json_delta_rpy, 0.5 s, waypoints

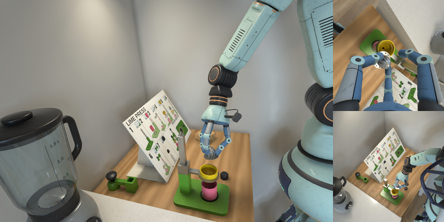R 332 131 1024, 10 51 -85, 94 24 25, 41, tips 0 -22 146, 30 17 147, -26 14 149. Base. Camera 245 676 1402, 36 -85 -38, -93 -34 -11

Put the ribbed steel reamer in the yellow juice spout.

{"arm": {"position": {"x": 1.3, "y": 38.9, "z": -13.9}, "rotation": {"roll": -0.5, "pitch": -0.4, "yaw": 6.2}, "grip": 0.18, "thumb": {"thumb_x": 0.0, "thumb_y": 5.8, "thumb_z": -2.3}, "index": {"index_x": 0.4, "index_y": 0.2, "index_z": -0.5}, "middle": {"middle_x": 6.1, "middle_y": -8.0, "middle_z": -2.7}}, "base": {"forward": -0.2, "left": 0.0, "turn_left": 0.0}}
